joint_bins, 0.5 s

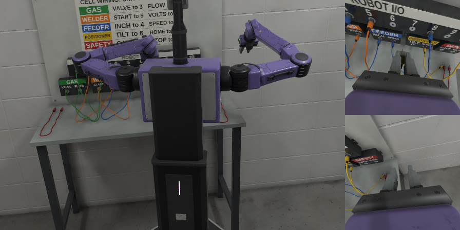R joints 95 71 107 111 56 83 5, 583 -284 1107, 68 17 -71, 24 -97 0, 30. L joints 106 67 94 137 26 113 44, 481 232 1066, 69 17 -70, 24 -97 1, 14. Torso joints 702. Base. Camera -1446 -211 1628, 90 16 -41, 15 -99 -6

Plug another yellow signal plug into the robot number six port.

128 128 128 128 128 128 128 82 112 138 125 101 132 91 118 0 128 128 128 128
